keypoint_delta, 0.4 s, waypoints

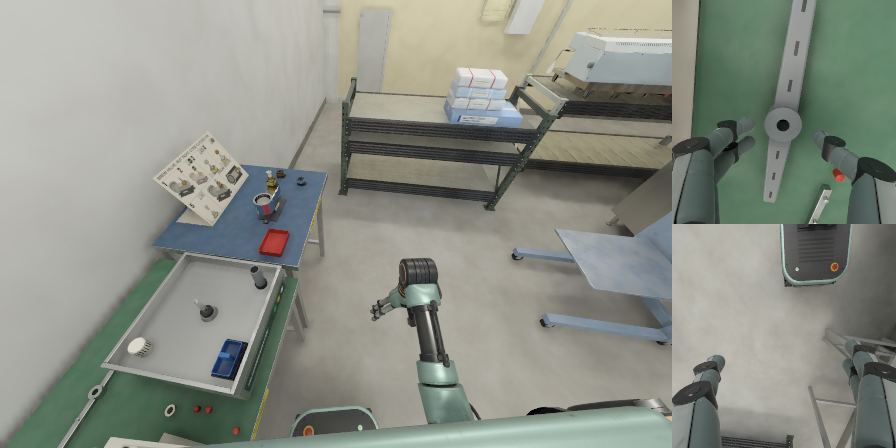R 192 707 279, 0 100 0, -100 0 -7, 126, tips 0 -75 146, 12 74 147, -12 74 147. L -672 838 -176, 0 100 0, -100 0 -5, 62, tips 0 40 145, 12 -39 146, -12 -39 146. Base. Camera 1661, 0 74 68, 100 0 0

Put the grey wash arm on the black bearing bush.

R500500500 L502530498504500500496500500t500499500i500503500m500503500 B500500500
